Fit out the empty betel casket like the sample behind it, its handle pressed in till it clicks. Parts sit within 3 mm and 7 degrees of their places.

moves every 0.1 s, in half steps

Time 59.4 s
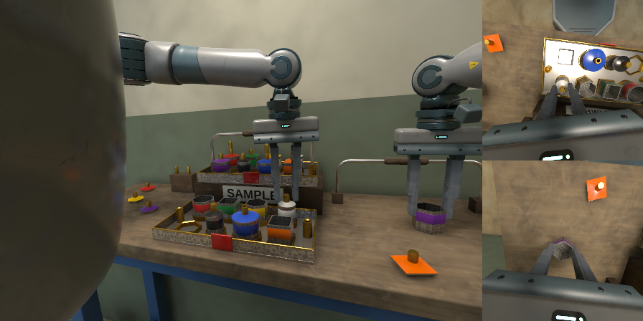C511 R592555358500600500409500542045e614474278 L521546369500600500400500509027e439465385

R471458502 L486450503501500497504
R441444505 L458438514
R412438506500498500500 L423442527e428460526
R388442508 L392460540500500500500
R375448510e486484565 L373480548
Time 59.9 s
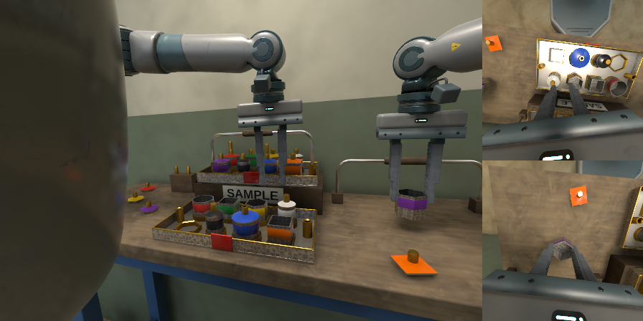C511 R580546360500600500409500541045e613472282 L512537373501600501400501509031e428458389

R368456509500498500500e478482576 L365496550
R363460510 L363508551
R362462508 L363516549
R361464509498498501500 L363520549
R362466511498496501500 L363522549e365510509
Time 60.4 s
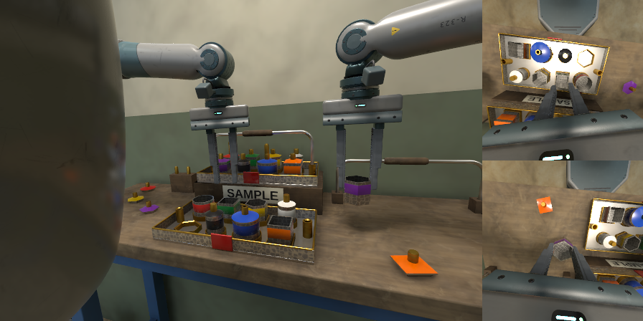C511 R553538362500600500409500540045e609469298 L485538384501600500400501509031e401459395

R362468511 L362522552
R362468511e445480606 L361522550
R361466509501498502500e438478606 L363522549
R361466509e430474605 L363522549
R361466509501498502500e420474607 L363524549
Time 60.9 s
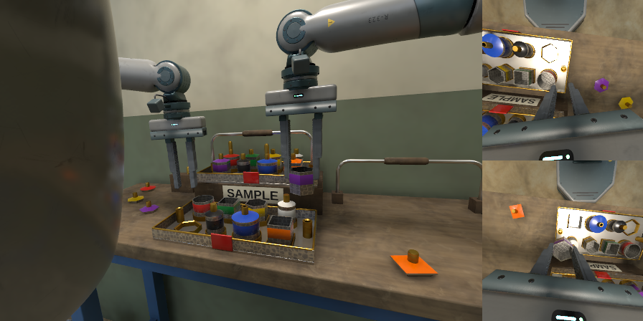C511 R526532365500600500408500539045e597465319 L458543394501600500400501509031e374461394

R361466509 L367526549
R362466511500498500500 L373526548
R361470509500496500500 L388528542
R362472511 L407528534e425514473
R361480509 L436526522
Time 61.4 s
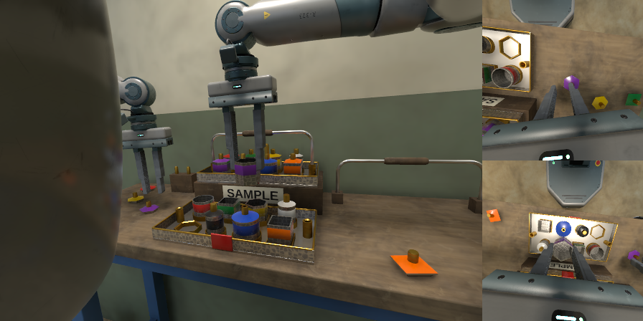C511 R498526367501600500407501537045e578459340 L434549403501600500400501509031e351465387

R362492508501498502500 L461520512
R367518508 L482514505
R376542507501498502500
R396570507501498502500
R421588505e426556539 L501498497
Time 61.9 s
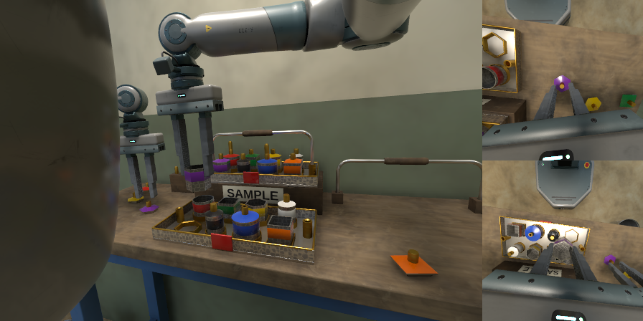C511 R472530369501600500407501536045e555461356 L429552405501600500400501509031e348466386

R450594500501498502500
R472588499
R487568498
R496548497
R499526498
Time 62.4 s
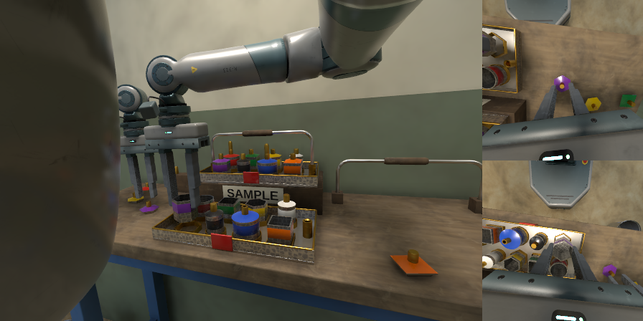C511 R465547370500600500406500535045e548472359 L429552405500600500400500509031e348466386

hold
R501502497
hold
hold
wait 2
R505498497 L505498497
